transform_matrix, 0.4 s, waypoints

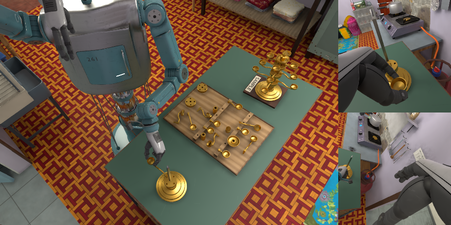R 287 -30 1455, 0 0 -100, 100 0 0, 96, tips 15 -12 123, 21 106 124, 4 106 125. L 506 131 966, 32 -38 -87, -77 -64 0, 17, tips 15 -22 124, 15 -65 126, 7 -45 63. Base. Camera 909 209 1939, -54 3 -84, 15 99 -7
right matrix: -0.001 1.000 0.000 0.287 1.000 0.001 0.000 -0.030 0.000 0.000 -1.000 1.455; gripper: 0.096; thumb: 0.015 -0.012 0.123; index: 0.021 0.106 0.124; middle: 0.004 0.106 0.125
left matrix: 0.551 -0.770 0.321 0.506 -0.669 -0.638 -0.382 0.131 0.499 -0.004 -0.867 0.966; gripper: 0.017; thumb: 0.015 -0.022 0.124; index: 0.015 -0.065 0.126; middle: 0.007 -0.045 0.063
base: 0.000 0.000 0.000

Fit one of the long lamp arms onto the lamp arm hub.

left matrix: 0.551 -0.764 0.335 0.507 -0.667 -0.645 -0.374 0.133 0.502 -0.018 -0.865 0.956; gripper: 0.002; thumb: 0.016 -0.043 0.119; index: 0.018 -0.046 0.120; middle: 0.007 -0.045 0.062
